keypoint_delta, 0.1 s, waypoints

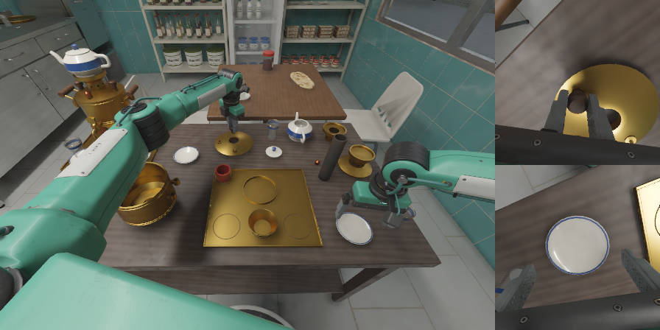R 311 489 273, 0 100 0, -98 0 18, 110. L -65 511 718, -1 100 0, 65 1 -76, 24. Base. Head 15 46. Camera 1275, 0 72 69, 100 0 0

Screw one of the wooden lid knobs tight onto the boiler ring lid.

R500500500 L500501500478499502524500498 B500499500
